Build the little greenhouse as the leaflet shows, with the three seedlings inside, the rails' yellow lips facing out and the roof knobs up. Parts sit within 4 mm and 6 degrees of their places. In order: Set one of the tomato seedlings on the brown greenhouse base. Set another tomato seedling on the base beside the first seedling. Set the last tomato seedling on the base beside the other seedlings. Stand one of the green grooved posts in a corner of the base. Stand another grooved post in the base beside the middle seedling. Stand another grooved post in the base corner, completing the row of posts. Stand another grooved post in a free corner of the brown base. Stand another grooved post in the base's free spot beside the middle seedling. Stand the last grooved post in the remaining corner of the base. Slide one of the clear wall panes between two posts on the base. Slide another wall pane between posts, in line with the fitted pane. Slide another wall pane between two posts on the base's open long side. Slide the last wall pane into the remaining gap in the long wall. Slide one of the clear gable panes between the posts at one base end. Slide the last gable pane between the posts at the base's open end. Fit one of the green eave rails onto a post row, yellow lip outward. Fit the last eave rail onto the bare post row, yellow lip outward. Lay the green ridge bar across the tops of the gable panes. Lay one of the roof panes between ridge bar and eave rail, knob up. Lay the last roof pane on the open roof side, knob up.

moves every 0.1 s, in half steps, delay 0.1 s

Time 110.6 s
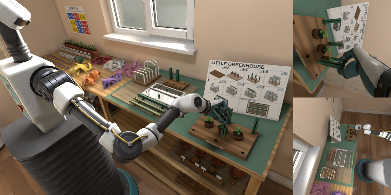C535 R574654403562570465549500587014t515531624i524560625m506560626r490543556l478542551e466624359

R569510430499528497500
R549524450499520497500
R525536473498512499500
R509526488
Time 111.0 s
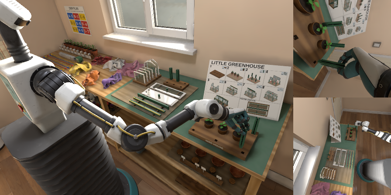C535 R587659389555570455563501578014t515531624i524560625m506560626r490543556l478542551e470625370

hold
hold
hold
hold
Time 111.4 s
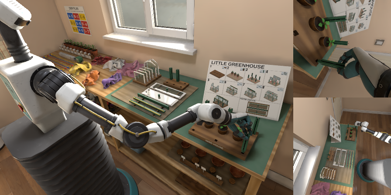C535 R588661389555570454564501577014t515531624i524560625m506560626r490543556l478542551e470626371

hold
hold
R496494500
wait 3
R496496499
R496498499503502499500
R496500500
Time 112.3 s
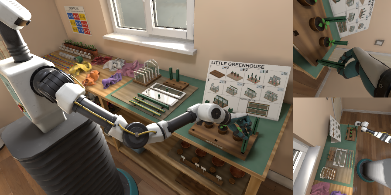C535 R588661389555570454564500577014t515531624i524560625m506560626r490543556l478542551e470626371

R497500501
R497500501
R496502500
R496506500
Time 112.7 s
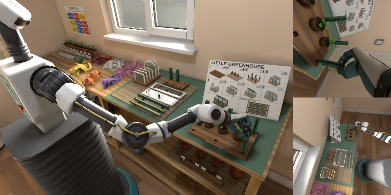C535 R588663389555570454565500576014t515531624i524560625m506560626r490543556l478542551e470626371

R496506499
R498506499
R496506500
R496506500
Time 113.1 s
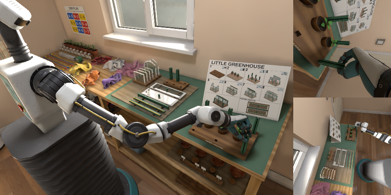C535 R588665389554570454565500576014t515531624i524560625m506560626r490543556l478542551e470627372

R496506500
R496508500
R497506501
R497504501
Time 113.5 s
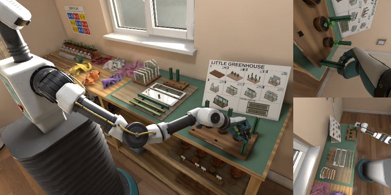C535 R588668389554570454565500576014t515531624i524560625m506560625r490543556l478542551e469628374

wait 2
R496498499
hold
Rt501506498i499497499m500498499
Rt501500500i500499500m500499500
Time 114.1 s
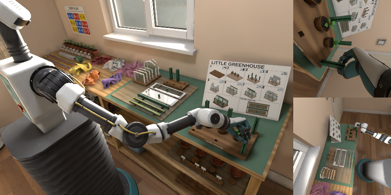C535 R588668389555570454565500576015t515530624i524560625m506560626r490543556l478542551e469628374

Rt500498500i500502500m500502500
Rt500496500i500505500m500504500
Rt500493500i500509500m500509500r500499502l500499501
Rt500495500r500496503l501497503
Rt500498500i500504500r500499505l500499504
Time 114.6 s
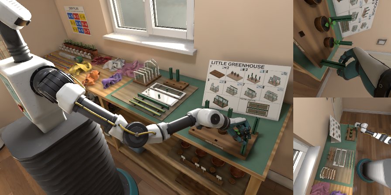C535 R588668389554570454565500576027t514525624i524567626m506567626r490542557l478541551e469628374

Rm500501500r500499504l500499503
R496480500r499501505l501500506
R496454499r500499505
R488436510500506500500
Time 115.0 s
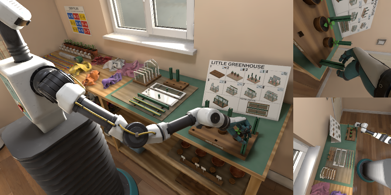C535 R588666389555570454565500576030t514524624i524569625m506569626r490541563l479539557e469628373

R469434531500514500500r500500502l500500501
R452442553500522500500r500500501
R438456567500530500500
R431464574500536500500
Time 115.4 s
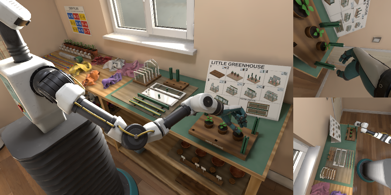C535 R579653398547570446575500566030t514525624i524569625m506569626r490540566l479539559e468630373

R434468573500536500500
R441470565500530500500
R452476553498524499500
R468484535498516499500
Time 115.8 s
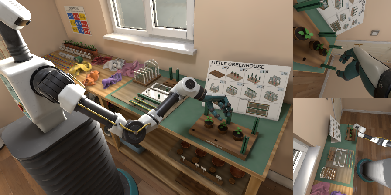C535 R566647411534570437588499548030t514525624i524569625m506569626r490540566l479539559e465636389

R484490515499508502500
hold
R498496499
hold
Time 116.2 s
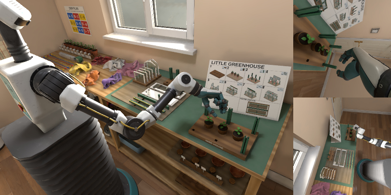C535 R565647413532570436590500544030t514525624i524569625m506569626r490540566l479539559e464636393

hold
B500500501
B503503508
B509508520
B516514534
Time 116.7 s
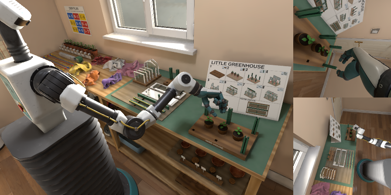C535 R565647415532570437589500545030t514525624i524569625m506569626r490540566l479539559e465636394

B522520547
B527524558
B530527566
B532530572
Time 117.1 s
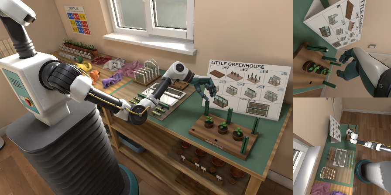C535 R563647453540570441582500557030t514525624i524569625m506569626r490540566l479539559e467637419

B532531574
B531530571
B530528566
B527524559
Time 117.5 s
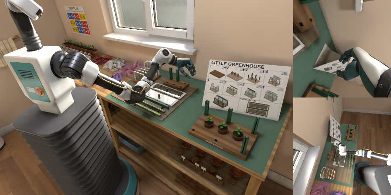C535 R547647521553570453566500575030t514525624i524569625m506569626r490540566l479539559e461636468

B522520549
B516514535
B510508522
hold
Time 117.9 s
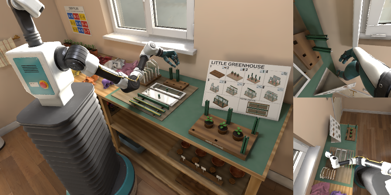C535 R531647556559570460556500583030t514525624i524569625m506569626r490540566l479539559e455636488

hold
hold
hold
hold
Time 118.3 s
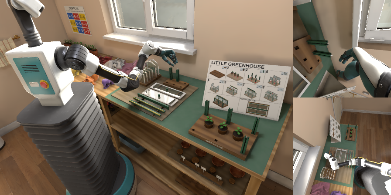C535 R531647556559570461555500584030t514525624i524569625m506569626r490540566l479539559e455636488

hold
hold
hold
R500512513500506500500
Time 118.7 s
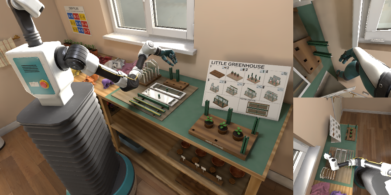C535 R531647557560570461555500584030t514525624i524569625m506569626r490540566l479539559e454636488

R502528532500512500500
R502540547500516497500
R502542550500518497500
R501538546500516497500
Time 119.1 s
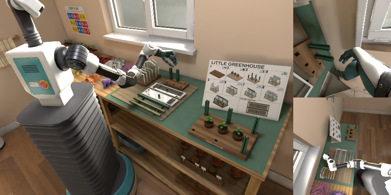C535 R532652562556570456561500579030t514525624i524569625m506569626r490540566l479539559e450635498

R499528534502512499500
R498514517502506499500
hold
hold
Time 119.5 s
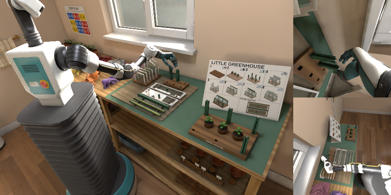C535 R532659570553569451568500573030t514525624i524569625m506569626r490540566l479539559e446629509

hold
R507506492
R513518484
R516524479
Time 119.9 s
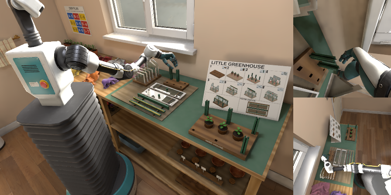C535 R533661569553569451568499573030t514525624i524569625m506569626r490540566l479539559e447629508

R518522481
R515518483
R510512487
R504504492
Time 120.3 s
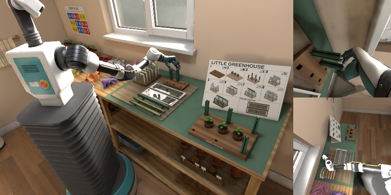C535 R537666565553569451568499573030t514525624i524569625m506569626r490540566l479539559e448629506

hold
hold
R497494497t501505500i500495500m500494500
hold
